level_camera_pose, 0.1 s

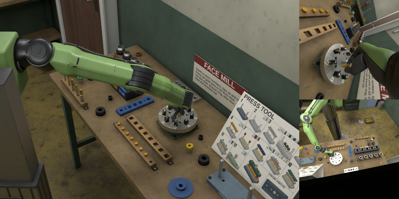R 131 1137 1342, 38 87 30, -63 1 78, 3, tips 15 33 124, 16 58 125, 7 45 64, -10 43 56. Base. Camera 2063, 0 62 78, 100 1 0
R533784585538587530437501578003t500500500i500500500m500500500r500500500 B500500500

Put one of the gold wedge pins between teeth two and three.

R533789586538588530437501577001t500507498i501493498
